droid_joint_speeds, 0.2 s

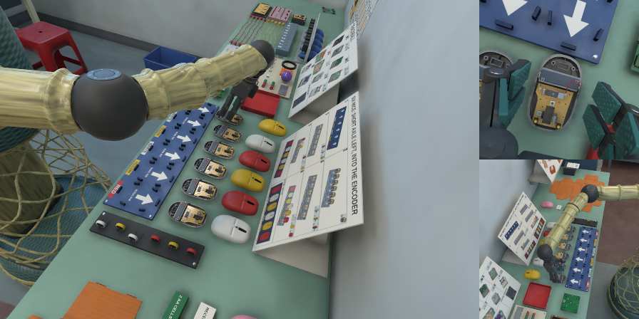R joints 92 -9 79 64 115 86 -109, 686 339 49, -31 1 -95, 2 100 1, 73. Torso joints 578. Camera 837 -395 632, -7 66 -75, 96 25 13

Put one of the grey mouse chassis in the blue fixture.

[-0.06, -0.01, -0.04, -0.01, -0.04, -0.05, -0.02, 0.35, 0.000]
